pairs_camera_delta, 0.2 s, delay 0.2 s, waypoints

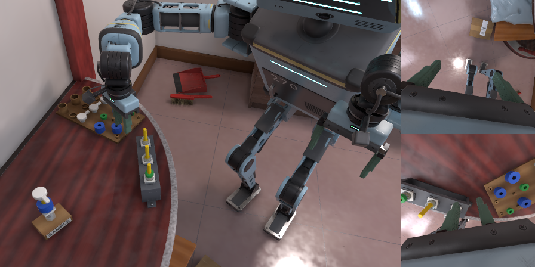R -232 -26 955, -9 71 70, -71 -54 45, 36. L 305 52 707, -9 71 70, -77 -49 40, 110. Base. Camera 805, 9 -71 -70

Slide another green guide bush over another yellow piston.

R: position x=-92 y=-50 z=+132 rotation rx=+0.8 ry=-1.5 rz=-1.6 | L: position x=+0 y=+0 z=+0 rotation rx=+0.0 ry=+0.0 rz=+0.0 | base forward=+0 left=+0 turn_left=+0.0
